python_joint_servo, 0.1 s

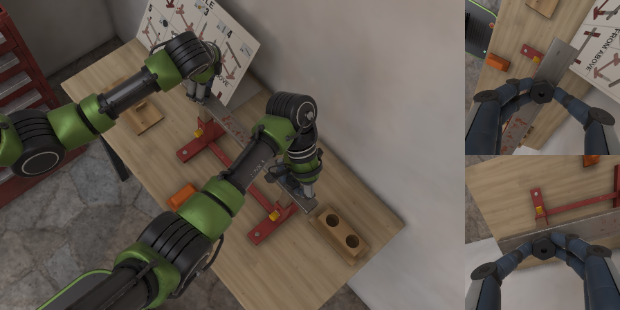R joints -12 42 51 -38 -105 -75, 684 -158 281, 1 1 -100, 16 99 1, 25, tips 0 -21 145, 12 20 146, -12 21 146. L joints -9 27 77 -21 -71 -147, 683 161 282, -2 0 -100, 92 39 -1, 25, tips 0 22 144, 12 -20 146, -12 -20 146. Torso joints 837. Base. Camera 299 -334 1270, 30 29 -91, 76 -65 4
right.servo_j([-0.209, 0.735, 0.889, -0.659, -1.839, -1.303])
right.gripper.move(0.025)
right.move_thumb(0.000, -0.021, 0.145)
right.move_index(0.012, 0.020, 0.146)
right.move_middle(-0.012, 0.021, 0.146)
left.servo_j([-0.161, 0.469, 1.346, -0.368, -1.231, -2.566])
left.gripper.move(0.025)
left.move_thumb(0.000, 0.022, 0.144)
left.move_index(0.012, -0.020, 0.146)
left.move_middle(-0.012, -0.020, 0.146)
torso.move(0.837)
base.move(0.000, 0.000, 0.000)

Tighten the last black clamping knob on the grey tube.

right.servo_j([-0.197, 0.825, 0.723, -0.588, -1.947, -1.036])
right.gripper.move(0.010)
right.move_thumb(0.000, -0.005, 0.139)
right.move_index(0.012, 0.008, 0.142)
right.move_middle(-0.012, 0.008, 0.142)
left.servo_j([-0.128, 0.440, 1.392, -0.174, -1.148, -2.882])
left.gripper.move(0.010)
left.move_thumb(0.000, 0.006, 0.139)
left.move_index(0.012, -0.007, 0.142)
left.move_middle(-0.012, -0.008, 0.142)
